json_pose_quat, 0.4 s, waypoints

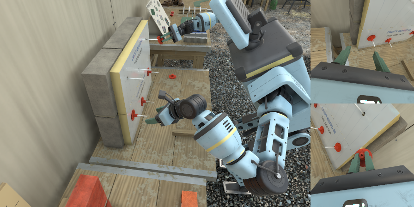R 611 -361 312, 80 57 -19, 44 -35 83, 16. L 555 348 286, 72 -34 -61, -42 -91 1, 68. Base. Camera 436 932 862, 14 -75 -65, -99 -16 -4
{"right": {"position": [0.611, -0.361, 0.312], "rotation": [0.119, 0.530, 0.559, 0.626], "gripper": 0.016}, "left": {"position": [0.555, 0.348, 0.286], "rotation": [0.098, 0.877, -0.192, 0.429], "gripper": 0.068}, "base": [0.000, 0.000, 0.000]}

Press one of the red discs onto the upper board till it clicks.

{"right": {"position": [0.588, -0.323, 0.349], "rotation": [0.195, 0.339, 0.636, 0.665], "gripper": 0.000}, "left": {"position": [0.555, 0.348, 0.287]}}
